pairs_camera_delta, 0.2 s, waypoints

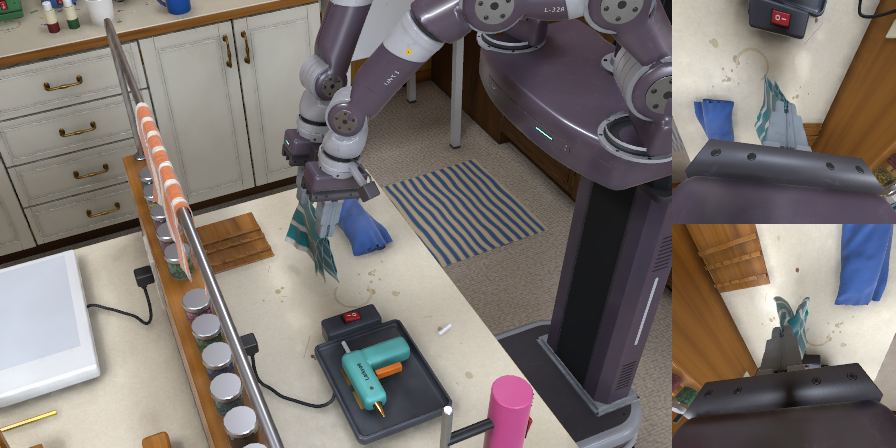R -55 -52 1338, -15 85 51, 91 -8 40, 4. L -20 6 1270, -18 80 58, -91 9 -41, 4. Base. Camera 1780, -4 -76 -64

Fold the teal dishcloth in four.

R: position x=-20 y=-12 z=+16 rotation rx=+0.0 ry=-0.2 rz=+0.3 grip=+2 | L: position x=-20 y=-6 z=+8 rotation rx=+0.1 ry=-0.4 rz=+0.4 grip=-4 | base forward=+0 left=+0 turn_left=+0.0
